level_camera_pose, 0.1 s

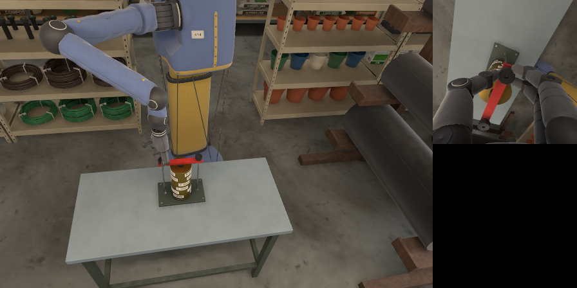R -178 1042 859, 0 100 1, -48 -1 88, 23, tips 0 -22 176, 15 22 177, -15 25 178. Base. Camera 1345, 5 73 68, 100 -8 0
R455761465500600501452499588023t500500500i500500500m500500500 B500500500

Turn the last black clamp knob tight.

R455760465500600501490499599009t500523489i500482494m500479493
